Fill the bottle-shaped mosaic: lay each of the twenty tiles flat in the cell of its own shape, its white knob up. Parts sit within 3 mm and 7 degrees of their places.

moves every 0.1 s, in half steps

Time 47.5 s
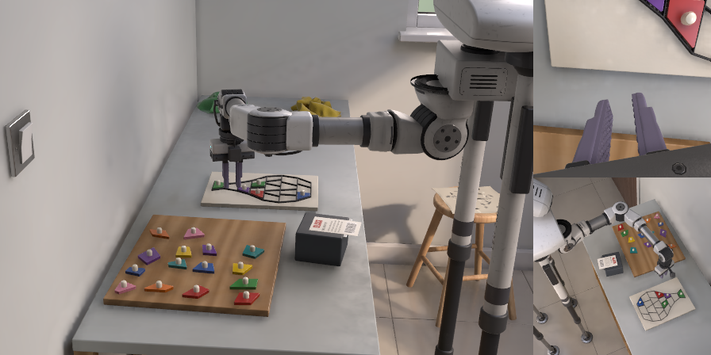C522 R479690710501600500597499524021e504620627

R443502383
R444502386
R444502386
R444502386497498501500
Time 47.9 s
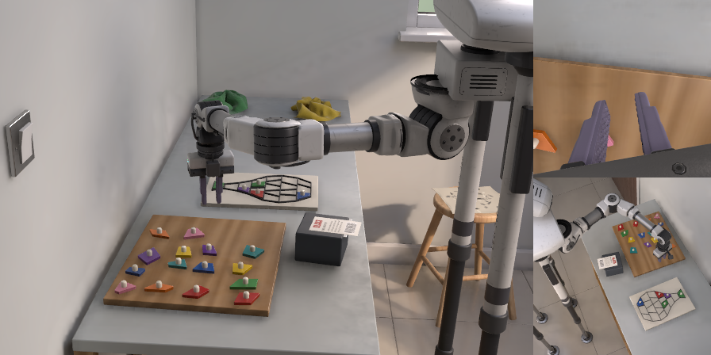C522 R467690685501600500597499524026e507619608

R450502398
R460502419500500500500
R472502446
R482502466
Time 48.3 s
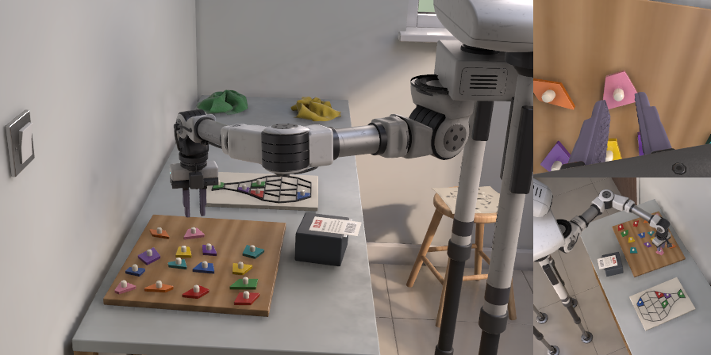C522 R459691669501600500597499524026e511619597

hold
R499500497
hold
hold
R500514500
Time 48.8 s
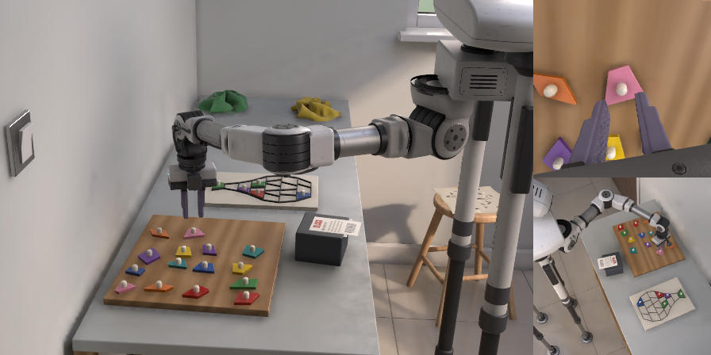C522 R459691668500600500597500524026e512619596

R500528500
R498534499
R498532499
R500528500
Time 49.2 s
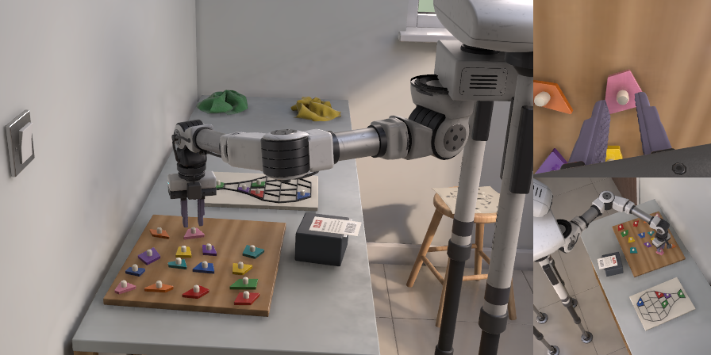C522 R459697668501600500597500524026e512622597

R502522501
R500516500
R500510500500500500480
hold
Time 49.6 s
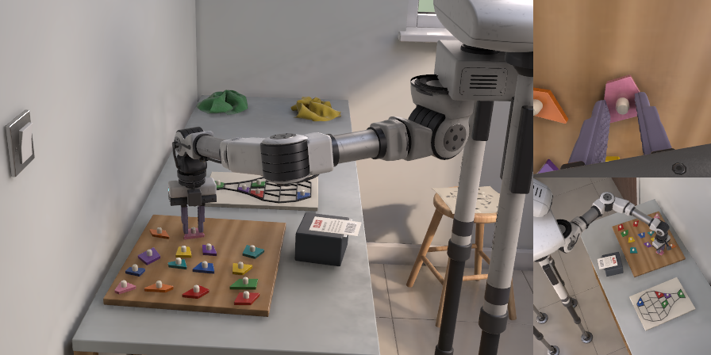C522 R459701668501600500597500524026e511624597

hold
hold
hold
hold
R500498500
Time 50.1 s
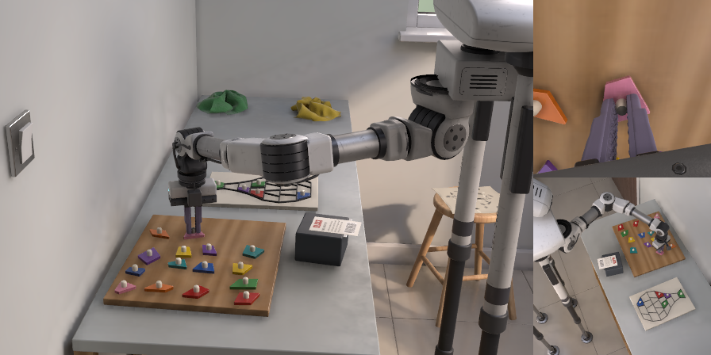C522 R459701668501600500597500524011e511624597

R500490500
R500478500
R503468503500502500500
R507464511500508500500
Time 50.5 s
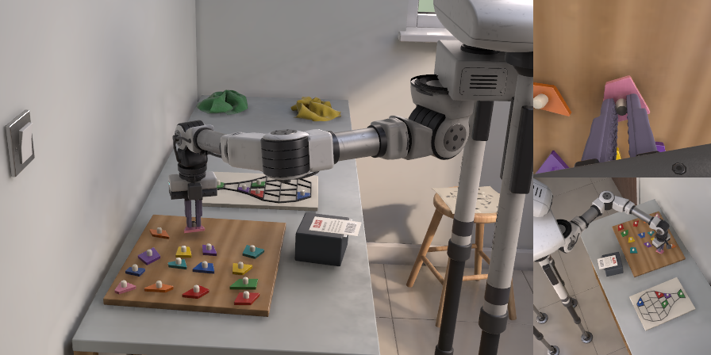C522 R459696668500600500597500523011e512622597

R520468528500520500500
R537472547500532500500
R552480569500548500500
R566486586500560500500
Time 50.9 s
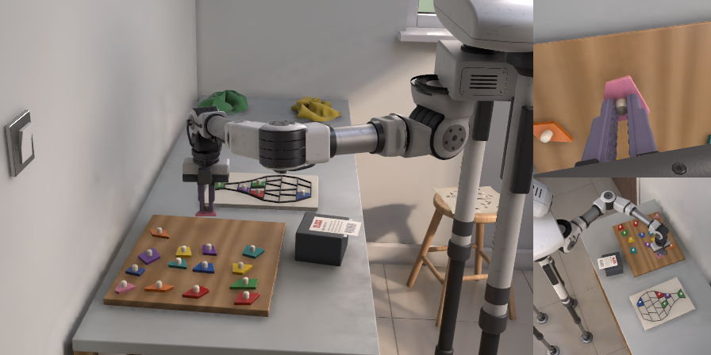C522 R468691680500600500600500493011e510619600

R574492599500568500500
R579496603500572500500e480504565
R581498604500574500500e480508571
R581500604500574500500e483508579
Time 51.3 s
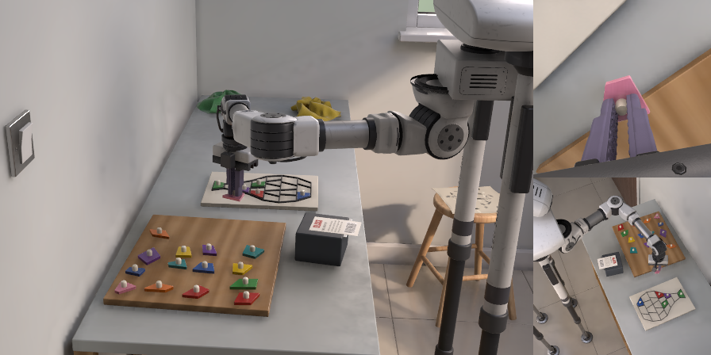C522 R485689703500600500582500442011e506619614

R580500606501574498500
R580502606501572498500
R578502605500572500500
R581510604500572500500
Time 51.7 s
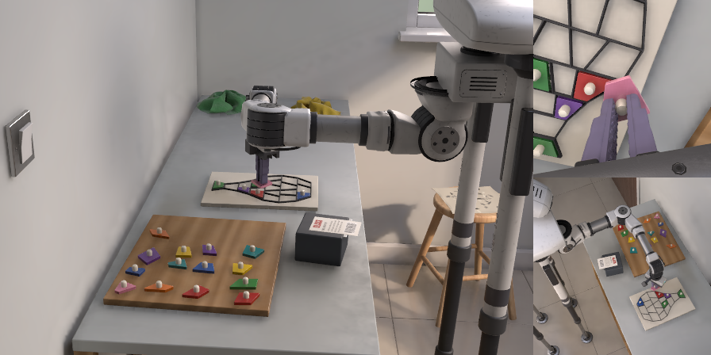C522 R503691726500600499538499408011e504620635

R576516598503570499500
R570522592503564499500
R557520575500552500500
R542518555500540500500
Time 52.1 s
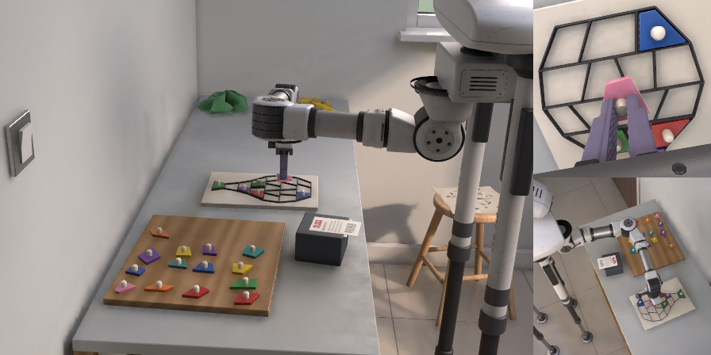C522 R517695744500600499495499400011e506623655

R525512532502524501500
R512506515502510501500
hold
hold
R498500499500500500500
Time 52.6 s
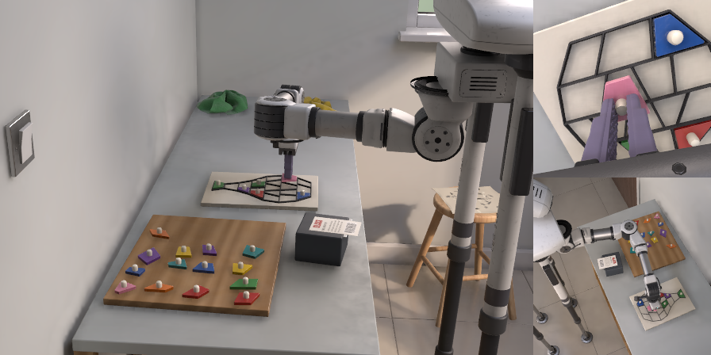C522 R519696748500600500487500401011e507624659

hold
R500502500
R500510500
R500520500500502500500
R498522499
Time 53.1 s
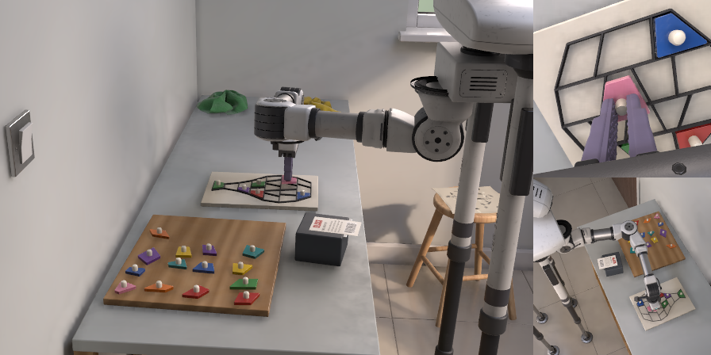C522 R519698748500600500486500401011e507625660

R498518499
R500514500
R500512500
R501510498
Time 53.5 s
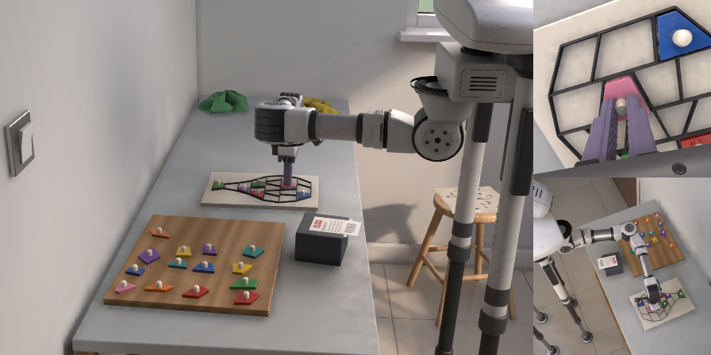C522 R519702748500600500486500401011e507627660

R501506498500500500510
R500502500
hold
hold
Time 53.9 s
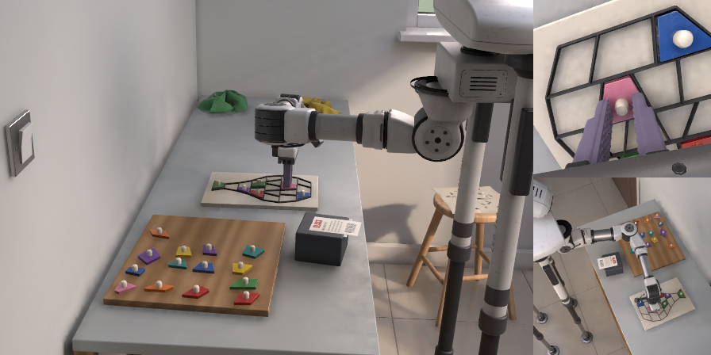C522 R519703747500600500486500401021e507627660

hold
hold
R500488500
R500476500
R499466496
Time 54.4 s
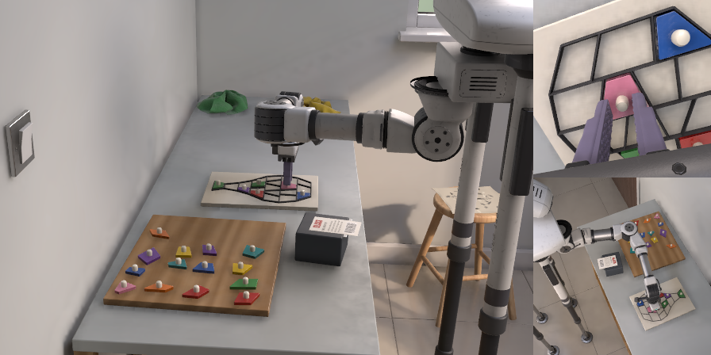C522 R519700747500600500486500401021e507626659

R498464489
R492464468
R487470445500500500505
R480478417
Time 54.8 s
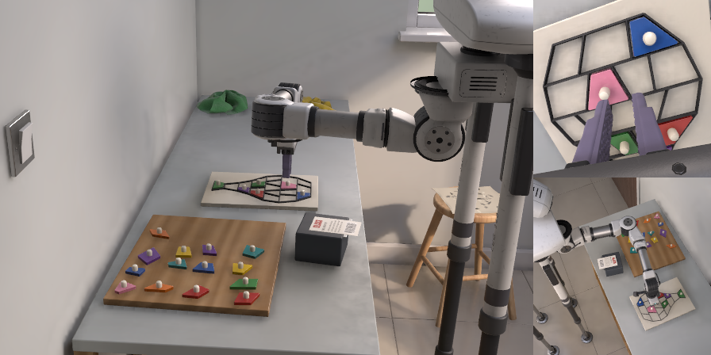C522 R517693740500600500486500401021e505621652

R475486396
R471492382
R471496376e502496378
R472498374
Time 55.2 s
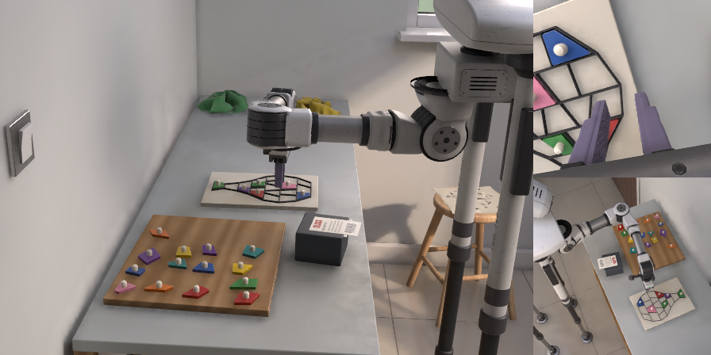C522 R512690716500600500486500401026e504619627

R472500374
R470502373
R469500375
R469500375
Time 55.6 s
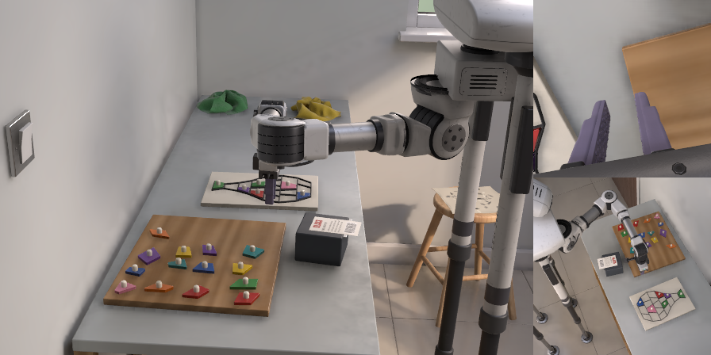C522 R505690688500600501486501401026e511617599

R470500373
R470502373e567494396
R470502378498498499500e568498407
R476502392e565496423
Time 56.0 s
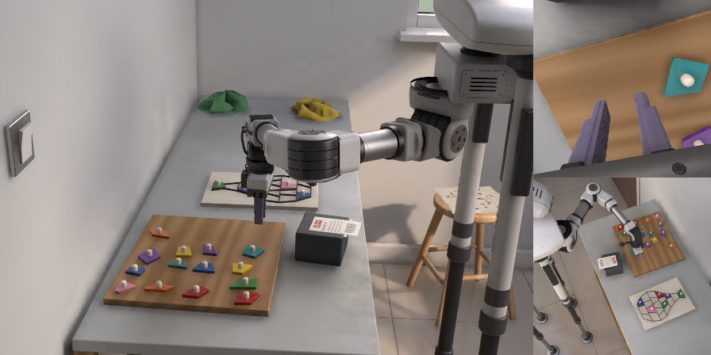C522 R499690660500600500486500401026e525616576

R480502411e556494441
R485504438
R489500464
R496502486
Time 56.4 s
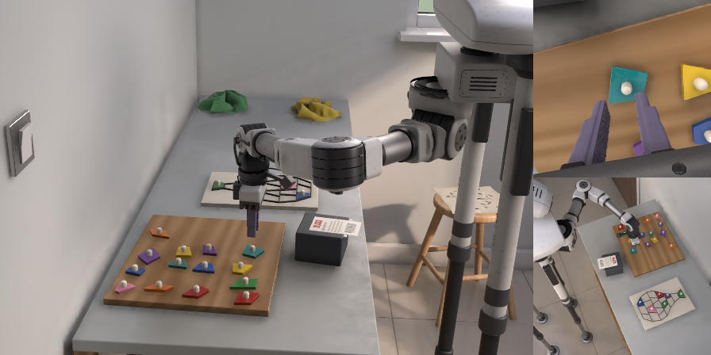C522 R496691646500600500487500401026e534615567

R499502496
hold
hold
R500514500
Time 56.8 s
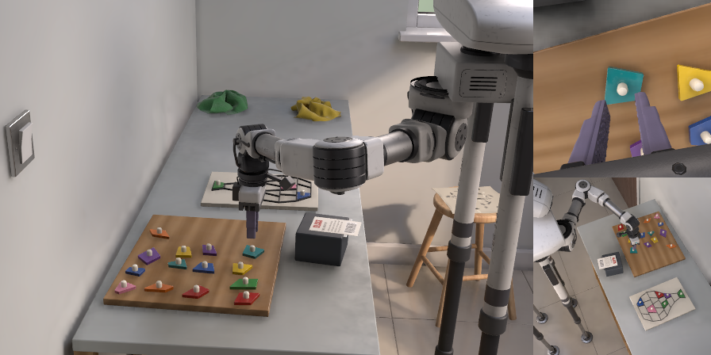C522 R496691645500600500487500401026e535615566

R500528500
R500534500
R498532499
R500528500
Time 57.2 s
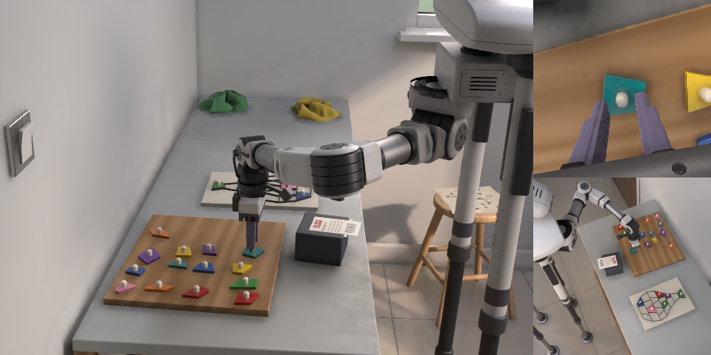C522 R495698645500600500487500401026e534618567

R500522500
R500514500
R499508502500500500480
R500504500
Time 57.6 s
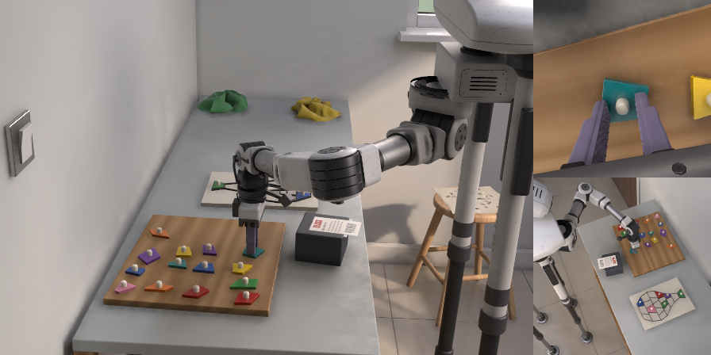C522 R496701645500600500487500401026e533620567

R500502500
hold
hold
hold
R500498500
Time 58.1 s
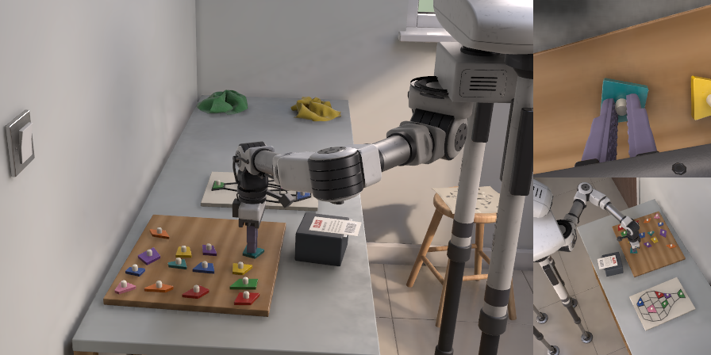C522 R496701645500600500487500401011e533620567

R500490500
R500478500
R501468504500498500500
R503464510500492500500
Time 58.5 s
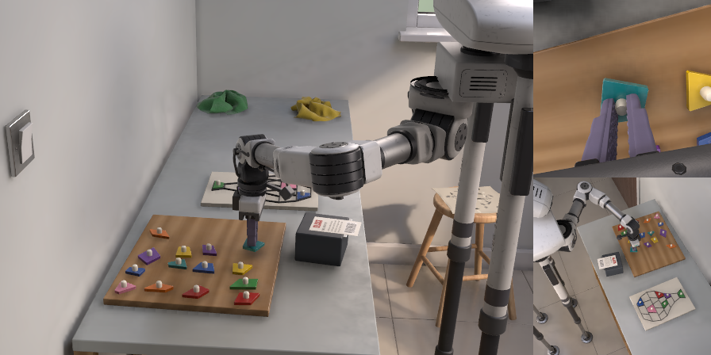C522 R496696646500600500488500401011e534618567

R508468526500480500500
R513472549500466500500
R519480572500452500500
R526486589500440500500e446508558
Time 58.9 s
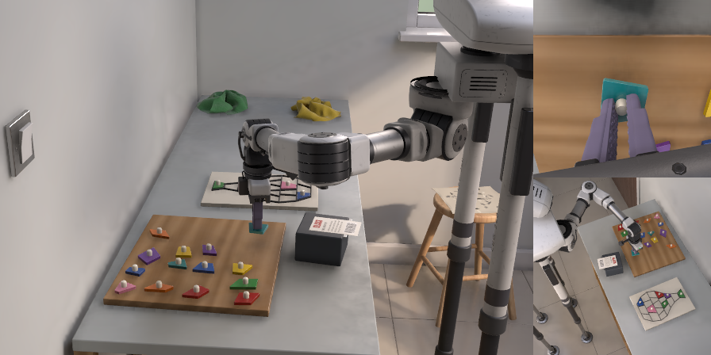C522 R499691658500600500518500402011e528615573

R529492599500430500500
R529496605502424501500
R531500608502424501500
R531500608502424501500
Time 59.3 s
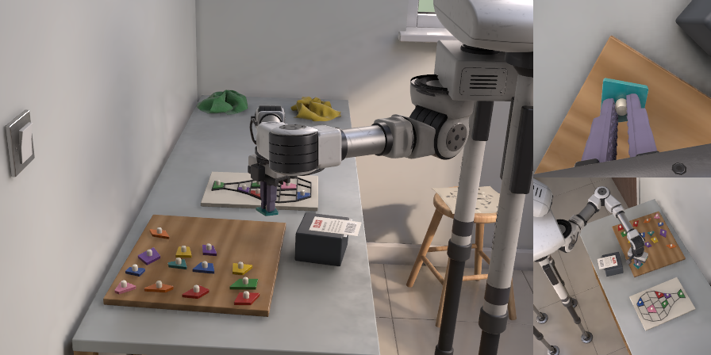C522 R506690681500600500567500426011e515617590

R531500608502422501500
R531500606500422500500
R531504606500424500500
R529510605502424501500
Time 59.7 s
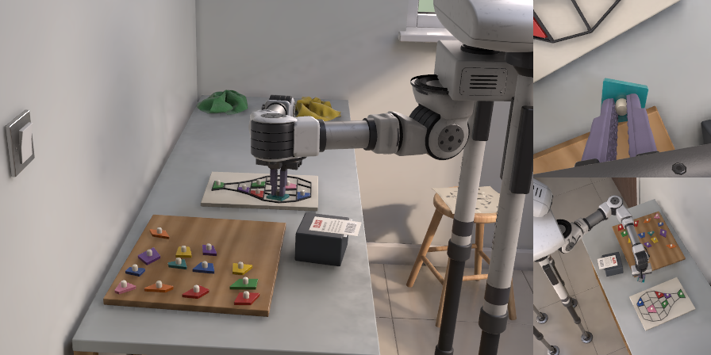C522 R512691705500600499597500475011e506619614

R529516601502426501500
R527520594501432498500
R523520575500446500500
R516518556502460501500e501524553
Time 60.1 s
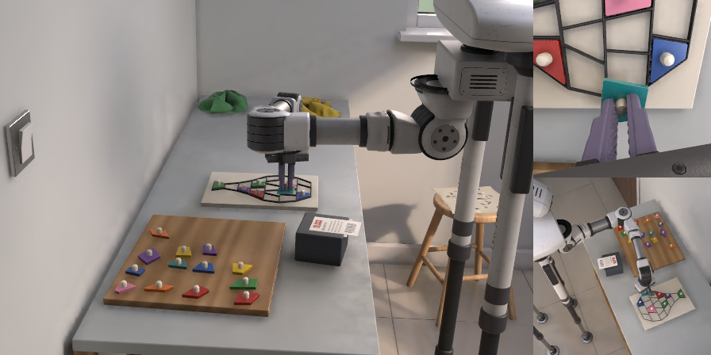C522 R517695724500600499598500520011e504623635

R510510533502476501500e502518532
R503504516502488501500
R501502504
hold
hold
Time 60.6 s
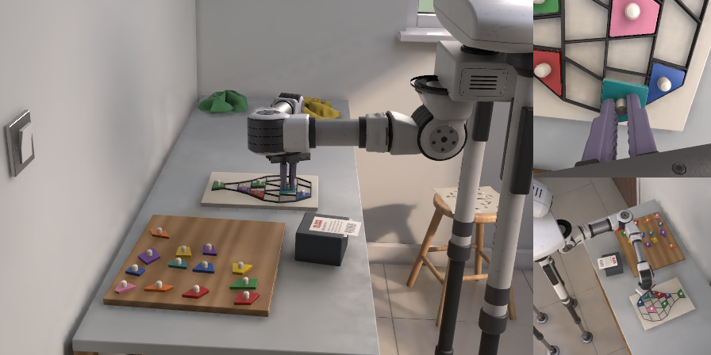C522 R518696727500600500596500529011e504625639

hold
R500510500498500499500
R502520501
R502524501
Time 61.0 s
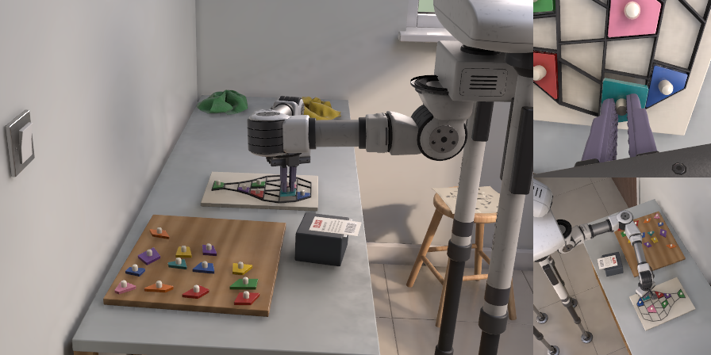C522 R518699727500600499596500529011e504626639

R500520500
R500514500
R500510500
R500508500
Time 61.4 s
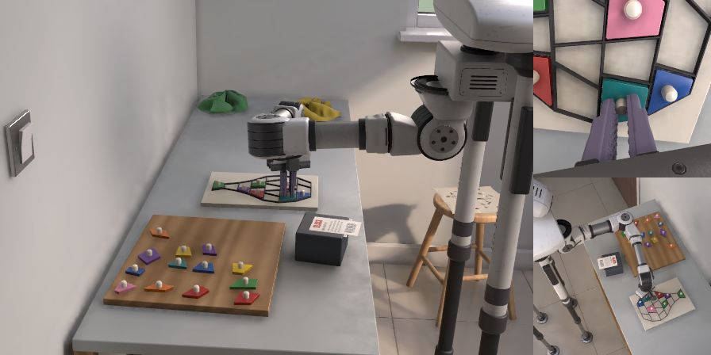C522 R518702727500600499596500529011e504628640

R500506500500500500510
hold
R500502500
hold
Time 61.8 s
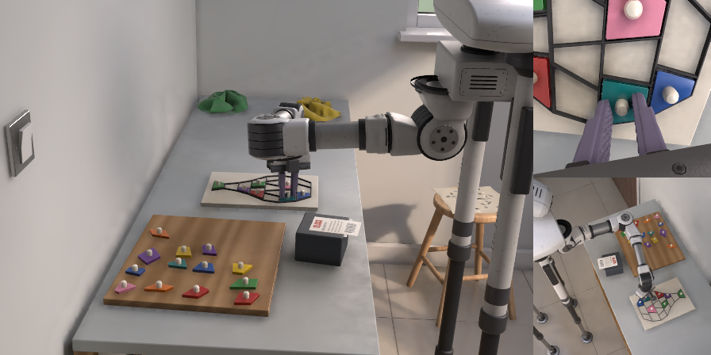C522 R518703727500600499596500529021e504629640

hold
hold
R500488500
R500476500
R497466497
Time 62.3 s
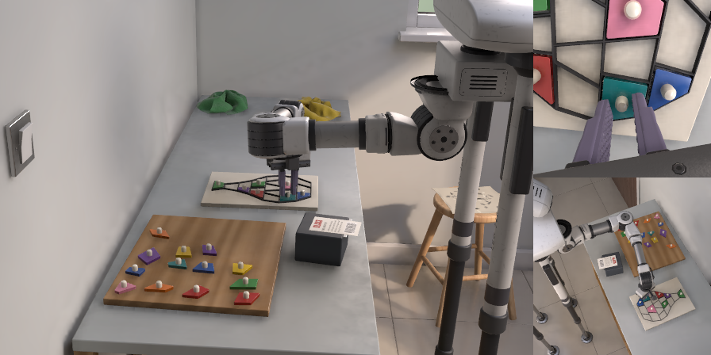C522 R518700727500600499596500529021e504627640

R490462492500504500500
R473464480500510500500
R454470467500514500505
R434478452500520500500
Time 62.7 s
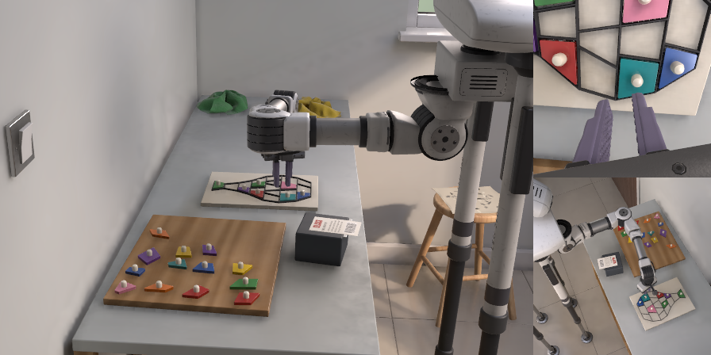C522 R513693723500600499597500523021e504623634

R419486440500528500500
R407492432500532500500
R402496428500532500500
R400498428500532500500
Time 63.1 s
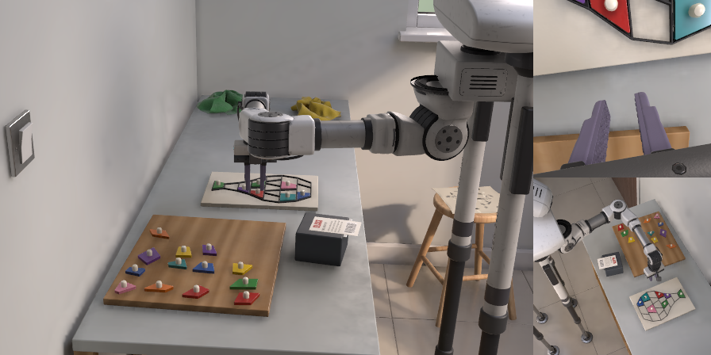C522 R493690708500600500600500500026e505621620

R400500428500534500500
R398500427500534500500
R400500428499534502500
R400500428499534502500
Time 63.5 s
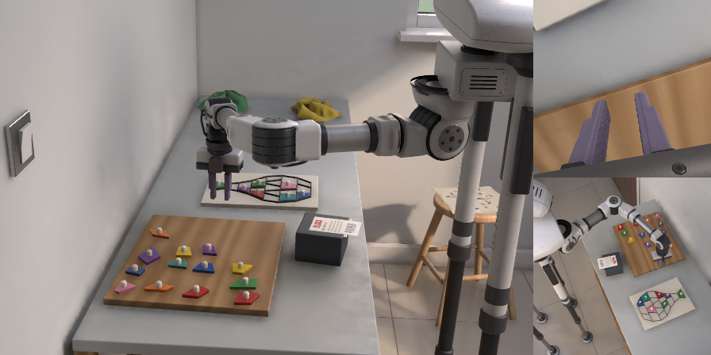C522 R471690692500600500597500475026e507621610

R401500426500534500500
R401502426500534500500
R402502428499534502500
R413502438499530502500
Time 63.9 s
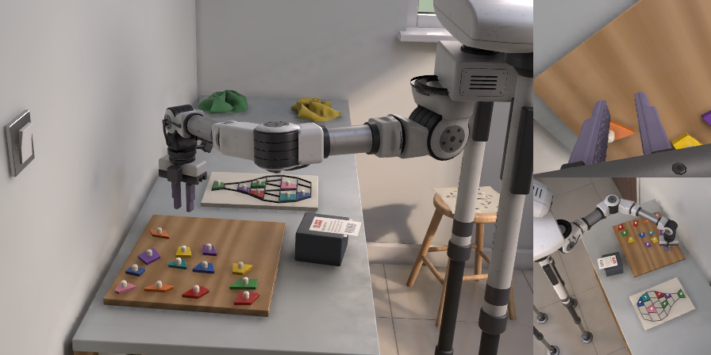C522 R450691676501600500587499452026e507622608

R430502451499524502500
R452502467500516500500
R471502479500510500500
R488500492
